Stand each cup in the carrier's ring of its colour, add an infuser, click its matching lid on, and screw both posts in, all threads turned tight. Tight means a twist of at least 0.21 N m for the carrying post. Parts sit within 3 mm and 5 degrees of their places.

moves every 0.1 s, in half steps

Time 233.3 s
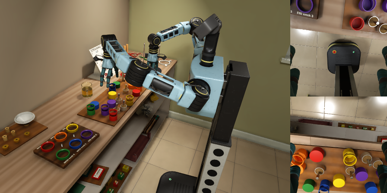C531 R519664602500600500471500404112t519434631i519566631m481566631r481434631e588590628 L456648533500600500529500596112t519566631i519434631m481434631r481566631e495606468

R501498498 L501500498
R501498498 B501500497
B502500489
B504499478
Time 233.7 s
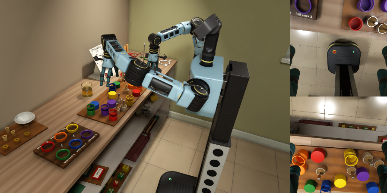C531 R520664603500600500469500405112t519434631i519566631m481566631r481434631e589590629 L456648536500600500531500595112t519566631i519434631m481434631r481566631e494606469

B506498466
B508498455
B510497445
L504498499 B512497436
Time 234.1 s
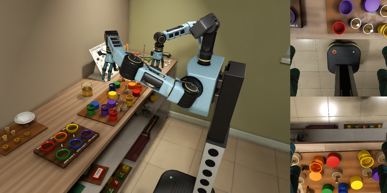C531 R528664612500600500458500409112t519434631i519566631m481566631r481434631e601590630 L457648553500600500541500591112t519566631i519434631m481434631r481566631e488606483

B513496429
B513496423
B514496420
L503498497 B515496417
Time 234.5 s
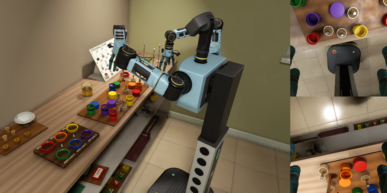C531 R550664629500600500438500422112t519434631i519566631m481566631r481434631e622590629 L467648588500600500562500578112t519566631i519434631m481434631r481566631e480606510

B515496416
B515495417
B514496420
B514496424
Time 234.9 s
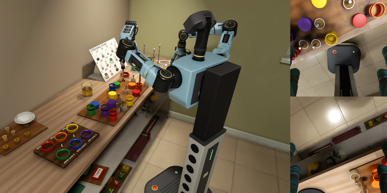C531 R574664640500600500421500438112t519434631i519566631m481566631r481434631e644590623 L483648619500600500579500562112t519566631i519434631m481434631r481566631e478606540

B513497429
B512497437
B509497446
B508497456
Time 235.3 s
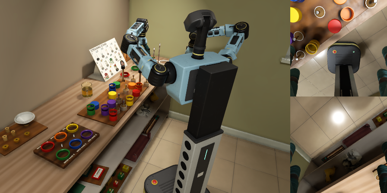C531 R593664644500600500412500453112t519434631i519566631m481566631r481434631e660591614 L500648639500600500588500547112t519566631i519434631m481434631r481566631e481606563

B506498466
B504499477
B502500489
hold
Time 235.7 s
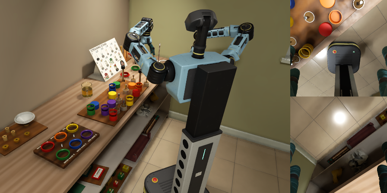C531 R599664644500600500409500458112t519434631i519566631m481566631r481434631e666590610 L506648645500600500591500542112t519566631i519434631m481434631r481566631e484606572

hold
hold
hold
hold
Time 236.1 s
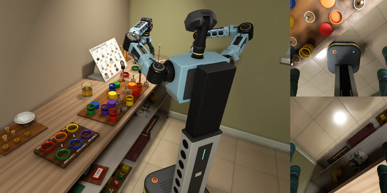C531 R599664644500600500409500458112t519434631i519566631m481566631r481434631e665590610 L506648645500600500591500542112t519566631i519434631m481434631r481566631e484606572

L494506487t500490500i500510500m500510500r500490500
L486516473t500488500i500512500m500512500r500488500
L473534447t500489500i500511500m500511500r500489500
L461550426t500489500i500511500m500511500r500489500
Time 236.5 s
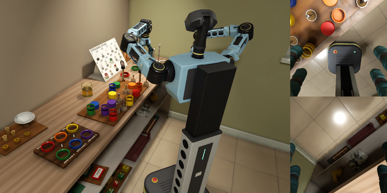C531 R599664644500600500409500458112t519434631i519566631m481566631r481434631e665590610 L504651641500600500591500542092t519553631i519446631m481446631r481554631e480606570

L451564406t500489500i500511500m500511500r500489500
L446574394t500489500i500511500m500511500r500489500
L445580391t500496500i500510500m500510500r500489500
L445584389t500492500i500512500m500512500r500488500
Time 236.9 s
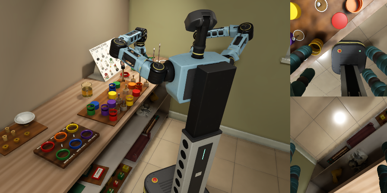C531 R599664644500600500409500458112t519434631i519566631m481566631r481434631e665591610 L496662626500600501591500542068t519543631i519458632m481458632r481541632e466611557

L448590394t500496500i500503500m500503500r500497500
L450598400t500491499i500513499m500513499r500488499
L454608409t500500499i500499500m500499500r500501500
L459616418t500502500e466544428
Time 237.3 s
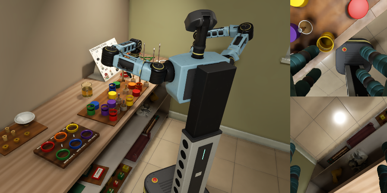C531 R599664644500600500409500458112t519434631i519566631m481566631r481434631e665591610 L489676612500600501591500542053t519536631i519466631m481466631r481534631e456617542

L466624430i500495500m500495500r500505500e476542444
L474628443e485538461
L482630457e492540479
L488624470e496542493
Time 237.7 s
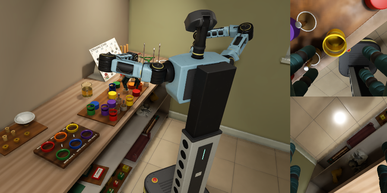C531 R599664644500600500409500458112t519434631i519566631m481566631r481434631e665591610 L484698602500600500591500542061t519539631i519462631m481462631r481538631e453624535

L493602481
L497574488
L500544494
L501520496
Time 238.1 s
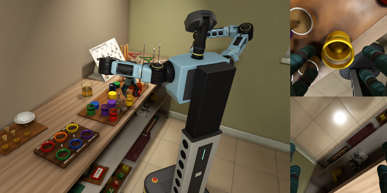C531 R599664644500600500409500458112t519434631i519566631m481566631r481434631e665591610 L483710601500600500591500542062t519539631i519462631m481462631r481539631e453629535

hold
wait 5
L499496498
hold
hold
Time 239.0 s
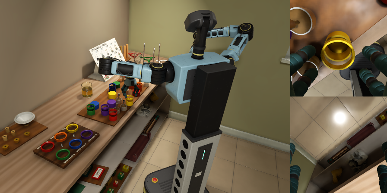C531 R599664644500600500409500458112t519434631i519566631m481566631r481434631e665591610 L483710600500600500591500542062t519539631i519462631m481462631r481539631e453629535

hold
L501500498
hold
L501502498t500495500i500505500m500505500r500495500
L500516500
L498534501t500495500i500505500m500505500r500495500
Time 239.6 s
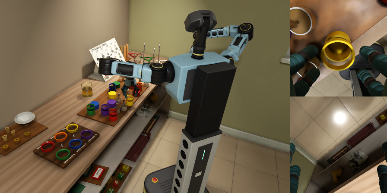C531 R599664644500600500409500458112t519434631i519566631m481566631r481434631e665591610 L483711601500600500591500542054t519535631i519465631m481465631r481535631e453629535

L498546501t500495500i500505500m500505500r500495500
L499548498t500495500i500505500m500505500r500495500
L501534498t500495500i500505500m500505500r500495500
L501520498t500495500i500506500m500506500r500495500
